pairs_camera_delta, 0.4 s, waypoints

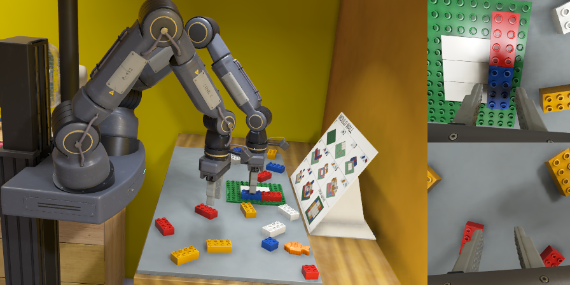R 0 153 1332, -7 95 32, -37 27 -89, 39. L 123 139 1527, -7 95 32, -3 31 -95, 41. Base. Camera 666, 7 -95 -32

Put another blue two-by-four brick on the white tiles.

R: position x=+0 y=+0 z=+0 | L: position x=+23 y=-43 z=+40 rotation rx=-0.4 ry=+5.4 rz=+1.8 grip=+7 | base forward=+0 left=+0 turn_left=+0.0
